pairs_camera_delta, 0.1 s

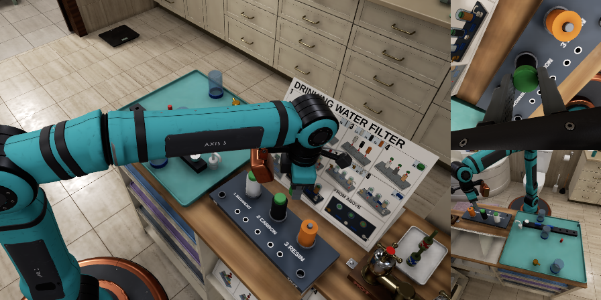R 170 94 811, 3 67 74, -6 74 -67, 29. Camera 844, -3 -67 -74

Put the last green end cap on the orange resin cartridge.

position x=+29 y=+48 z=-33 rotation rx=-0.4 ry=+2.4 rz=+2.9 grip=-29
